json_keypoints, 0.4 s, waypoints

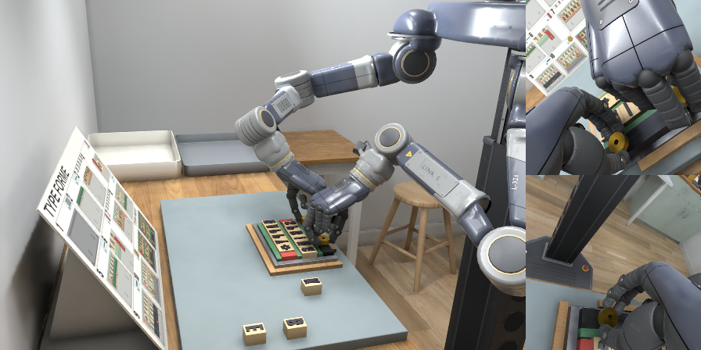R 398 -49 63, -2 1 -100, -92 40 2, 18, tips 14 31 124, 24 63 125, 6 64 125, -9 40 64, -21 39 58. L 397 51 62, 7 0 -100, -100 7 -7, 19, tips 15 -29 125, 23 -64 126, 6 -62 125, -10 -40 65, -21 -39 59. Base. Camera 756 858 518, -25 -90 -35, -97 26 3
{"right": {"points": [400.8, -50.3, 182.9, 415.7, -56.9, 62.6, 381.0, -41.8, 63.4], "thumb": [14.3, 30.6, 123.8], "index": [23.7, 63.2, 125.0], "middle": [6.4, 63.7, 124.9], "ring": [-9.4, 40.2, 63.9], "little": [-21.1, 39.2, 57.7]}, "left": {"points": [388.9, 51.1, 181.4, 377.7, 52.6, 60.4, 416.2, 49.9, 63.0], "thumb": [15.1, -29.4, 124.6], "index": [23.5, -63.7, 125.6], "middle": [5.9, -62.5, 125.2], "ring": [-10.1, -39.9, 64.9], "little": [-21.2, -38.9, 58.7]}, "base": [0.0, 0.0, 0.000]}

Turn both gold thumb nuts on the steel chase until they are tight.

{"right": {"points": [400.3, -57.9, 182.1, 401.4, -61.0, 61.6, 393.7, -39.5, 63.2], "thumb": [16.4, 44.8, 119.9], "index": [22.7, 56.5, 123.2], "middle": [6.3, 56.0, 122.2], "ring": [-9.9, 40.2, 59.7], "little": [-20.1, 39.7, 55.0]}, "left": {"points": [392.0, 56.6, 181.4, 388.9, 59.9, 60.9, 405.0, 42.6, 62.4], "thumb": [16.0, -44.5, 120.3], "index": [22.6, -55.4, 123.4], "middle": [5.9, -55.4, 122.7], "ring": [-10.0, -39.9, 60.9], "little": [-20.2, -39.5, 55.4]}, "base": [0.1, 0.1, 0.000]}
